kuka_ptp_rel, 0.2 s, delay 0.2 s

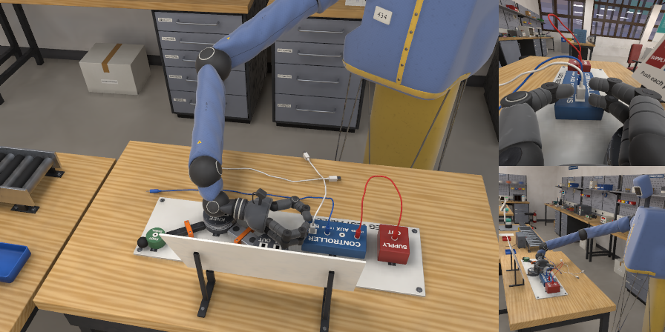R joints 68 23 -84 68 -46 62 120, 786 133 72, -46 88 -10, 88 47 2, 23, tips 0 -24 160, 15 20 159, -15 22 160. Torso joints 715. Base. Camera 1453 566 1028, -53 -51 -68, -66 75 -5

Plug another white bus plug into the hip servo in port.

PTP_REL {A1 2.67, A2 1.40, A3 -1.51, A4 -1.00, A5 -1.64, A6 3.34, A7 -1.49}
GRIP(30.9)
SET_middle({middle_x 0.0, middle_y -0.9, middle_z 0.0})
